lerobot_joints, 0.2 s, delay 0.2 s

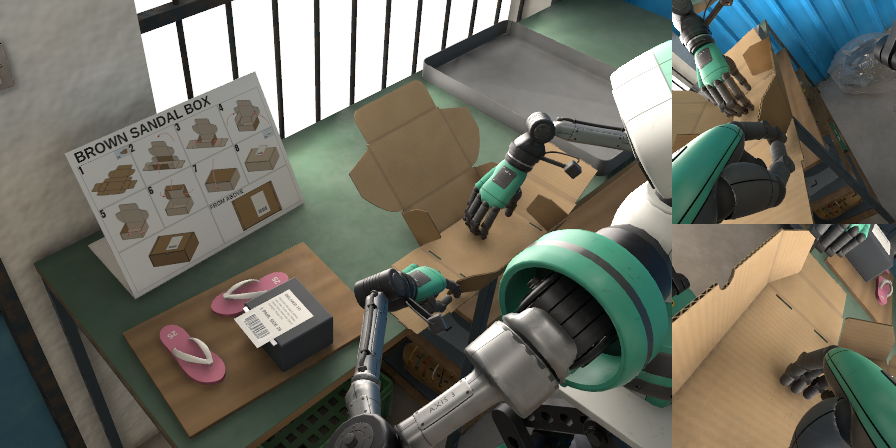R joints 30 55 -38 111 79 -72 -56, 408 -183 843, 9 -12 -99, 1 99 -11, 70, tips 15 4 125, 21 89 125, 4 90 125, -12 90 122, -27 92 108. L joints 23 62 -46 123 90 -47 -51, 331 96 840, 3 -20 -98, -9 98 -20, 0, tips 32 -78 95, 29 -109 122, 5 -40 64, -10 -38 59, -22 -37 54. Torso joints 278. Base. Camera -189 792 1867, 54 -48 -69, -66 -75 1
{"right_j1.pos": 30.0, "right_j2.pos": 55.0, "right_j3.pos": -38.1, "right_j4.pos": 110.9, "right_j5.pos": 79.4, "right_j6.pos": -71.6, "right_j7.pos": -55.8, "right_grip.pos": 73, "right_thumb_x.pos": 15.3, "right_thumb_y.pos": 4.3, "right_thumb_z.pos": 124.5, "right_index_x.pos": 21.0, "right_index_y.pos": 89.2, "right_index_z.pos": 125.2, "right_middle_x.pos": 4.0, "right_middle_y.pos": 89.6, "right_middle_z.pos": 125.4, "right_ring_x.pos": -12.1, "right_ring_y.pos": 90.1, "right_ring_z.pos": 121.9, "right_little_x.pos": -27.5, "right_little_y.pos": 91.7, "right_little_z.pos": 108.3, "left_j1.pos": 23.1, "left_j2.pos": 62.5, "left_j3.pos": -45.9, "left_j4.pos": 122.6, "left_j5.pos": 89.6, "left_j6.pos": -47.3, "left_j7.pos": -50.9, "left_grip.pos": 0, "left_thumb_x.pos": 32.4, "left_thumb_y.pos": -78.0, "left_thumb_z.pos": 94.8, "left_index_x.pos": 29.3, "left_index_y.pos": -108.8, "left_index_z.pos": 121.7, "left_middle_x.pos": 5.3, "left_middle_y.pos": -39.9, "left_middle_z.pos": 64.0, "left_ring_x.pos": -10.0, "left_ring_y.pos": -37.8, "left_ring_z.pos": 58.5, "left_little_x.pos": -21.9, "left_little_y.pos": -37.3, "left_little_z.pos": 54.2, "t1.pos": 277.6, "forward.pos": 0.0, "left.pos": 0.0, "turn_left.pos": 0.0}

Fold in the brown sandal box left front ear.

{"right_j1.pos": 30.2, "right_j2.pos": 54.3, "right_j3.pos": -39.3, "right_j4.pos": 110.3, "right_j5.pos": 77.4, "right_j6.pos": -71.8, "right_j7.pos": -55.2, "right_grip.pos": 79, "right_thumb_x.pos": 15.2, "right_thumb_y.pos": 4.3, "right_thumb_z.pos": 124.5, "right_index_x.pos": 21.5, "right_index_y.pos": 100.0, "right_index_z.pos": 124.0, "right_middle_x.pos": 3.9, "right_middle_y.pos": 89.4, "right_middle_z.pos": 125.4, "right_ring_x.pos": -12.1, "right_ring_y.pos": 90.0, "right_ring_z.pos": 121.9, "right_little_x.pos": -27.7, "right_little_y.pos": 92.4, "right_little_z.pos": 107.7, "left_j1.pos": 34.6, "left_j2.pos": 52.3, "left_j3.pos": -49.6, "left_j4.pos": 118.9, "left_j5.pos": 80.3, "left_j6.pos": -59.9, "left_j7.pos": -39.5, "left_grip.pos": 0, "left_thumb_x.pos": 32.4, "left_thumb_y.pos": -77.9, "left_thumb_z.pos": 94.8, "left_index_x.pos": 29.1, "left_index_y.pos": -110.2, "left_index_z.pos": 120.9, "left_middle_x.pos": 5.3, "left_middle_y.pos": -39.9, "left_middle_z.pos": 63.9, "left_ring_x.pos": -10.1, "left_ring_y.pos": -37.8, "left_ring_z.pos": 59.1, "left_little_x.pos": -21.7, "left_little_y.pos": -37.4, "left_little_z.pos": 54.1, "t1.pos": 277.1, "forward.pos": 0.0, "left.pos": 0.0, "turn_left.pos": 0.0}
